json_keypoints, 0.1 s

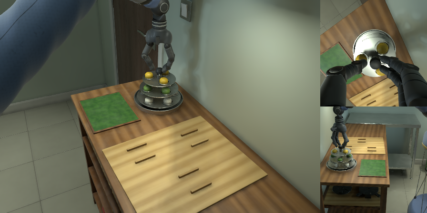R 956 -16 182, 1 0 -100, 58 -81 1, 34, tips 0 -29 176, 15 28 178, -15 28 178. Base. Camera 160 -738 710, 62 54 -57, 68 -74 3
{"arm": {"points": [954.9, -15.8, 302.4, 940.2, 5.7, 182.2, 971.5, -38.1, 182.6], "thumb": [0.0, -28.6, 176.3], "index": [15.2, 27.6, 178.4], "middle": [-15.2, 27.9, 177.9]}, "base": [0.0, 0.0, 0.000]}

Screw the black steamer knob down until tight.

{"arm": {"points": [955.0, -15.8, 302.4, 941.9, 3.6, 182.2, 969.9, -35.8, 182.5], "thumb": [0.0, -24.6, 176.3], "index": [15.2, 21.6, 178.4], "middle": [-15.2, 22.9, 177.9]}}
